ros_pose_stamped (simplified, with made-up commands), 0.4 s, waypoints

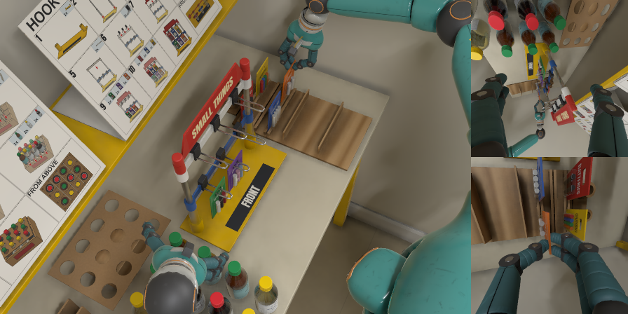R 546 -506 148, 23 7 -97, 97 0 23, 0, tips 0 -8 145, 12 7 146, -12 7 146. L 481 94 303, 36 -54 -76, 93 12 35, 126, tips 0 75 145, 12 -74 147, -12 -74 147. Base. Camera 171 353 1208, 30 -44 -85, -88 -48 -6
right_pose: {position: {x: 0.5465, y: -0.5059, z: 0.1476}, orientation: {x: 0.698, y: 0.706, z: 0.105, w: 0.058}}
right_gripper: {position: 0.0000}
right_thumb: {thumb_x: 0.0000, thumb_y: -0.0078, thumb_z: 0.1448}
right_index: {index_x: 0.0115, index_y: 0.0071, index_z: 0.1462}
right_middle: {middle_x: -0.0115, middle_y: 0.0068, middle_z: 0.1463}
left_pose: {position: {x: 0.4811, y: 0.0943, z: 0.3029}, orientation: {x: 0.659, y: 0.669, z: -0.070, w: 0.337}}
left_gripper: {position: 0.1261}
left_thumb: {thumb_x: 0.0000, thumb_y: 0.0751, thumb_z: 0.1454}
left_index: {index_x: 0.0115, index_y: -0.0740, index_z: 0.1466}
left_middle: {middle_x: -0.0115, middle_y: -0.0740, middle_z: 0.1466}
base: {forward: 0.0000, left: 0.0000, turn_left: 0.000}

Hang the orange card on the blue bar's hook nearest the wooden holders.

right_pose: {position: {x: 0.5281, y: -0.4931, z: 0.1976}, orientation: {x: 0.700, y: 0.704, z: 0.110, w: 0.057}}
right_thumb: {thumb_x: 0.0000, thumb_y: 0.0080, thumb_z: 0.1380}
right_index: {index_x: 0.0115, index_y: -0.0042, index_z: 0.1408}
right_middle: {middle_x: -0.0115, middle_y: -0.0044, middle_z: 0.1409}
left_pose: {position: {x: 0.4820, y: 0.0940, z: 0.3021}, orientation: {x: 0.662, y: 0.666, z: -0.069, w: 0.336}}
base: {forward: -0.0002, left: -0.0001, turn_left: 0.000}
